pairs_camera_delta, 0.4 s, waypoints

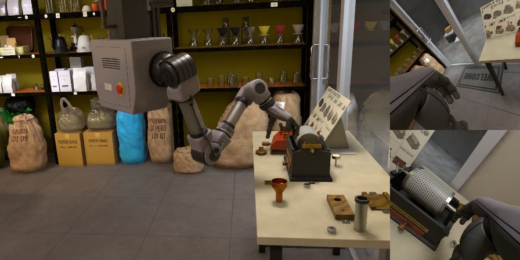R 352 22 1580, 4 96 28, 100 -2 -9, 92, tips 15 -7 124, 25 100 125, 5 100 125, -11 40 66, -27 37 59. L -130 -261 2097, 5 96 26, -75 21 -63, 40, tips 15 -19 124, 23 -74 125, 5 -75 126, -13 -75 122, -34 -75 109. Base. Camera 662, -5 -96 -27

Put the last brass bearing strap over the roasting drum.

R: position x=-35 y=+78 z=-19 rotation rx=-0.8 ry=+0.9 rz=+0.0 thumb thumb_x=+0 thumb_y=+0 thumb_z=+0 index index_x=+0 index_y=+0 index_z=+0 middle middle_x=+0 middle_y=+0 middle_z=+0 ring ring_x=+0 ring_y=+0 ring_z=+0 little little_x=+0 little_y=+0 little_z=-1 | L: position x=+0 y=+0 z=+0 rotation rx=+0.0 ry=-0.1 rz=-0.1 grip=-1 thumb thumb_x=+0 thumb_y=+1 thumb_z=+0 index index_x=+0 index_y=+0 index_z=+0 middle middle_x=+0 middle_y=-1 middle_z=+0 ring ring_x=+0 ring_y=+0 ring_z=+0 little little_x=+0 little_y=+0 little_z=+0 | base forward=+0 left=+0 turn_left=+0.0
